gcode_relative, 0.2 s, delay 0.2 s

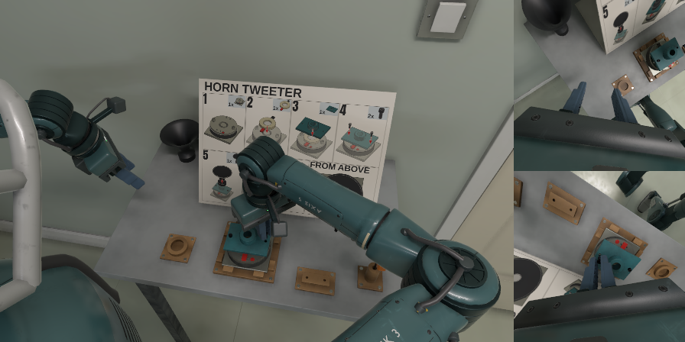R 422 -106 95, 1 -1 -100, -81 59 -1, 7. L 400 179 173, 31 -20 -93, -54 -84 0, 47. Base. Camera 72 -273 709, 60 30 -74, 40 -91 -5

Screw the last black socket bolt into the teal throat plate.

T1 G91 G1 X0.1 Y1.3 Z-4.3 A0.3 B0.5 C3.4 S0.0
